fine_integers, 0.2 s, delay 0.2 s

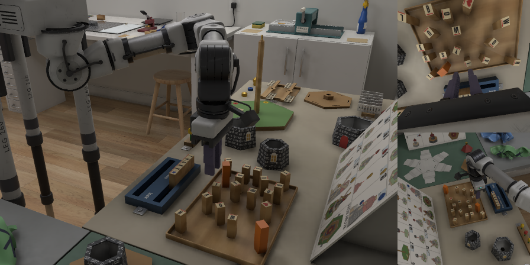R 694 -72 82, 0 0 -100, 5 -100 0, 21. Camera 987 -705 495, -41 80 -43, 89 46 0
69387,-7213,8155,-31376,-740,-8,2084

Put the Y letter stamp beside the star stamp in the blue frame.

73565,-6356,7961,-28912,-12393,-90,2084
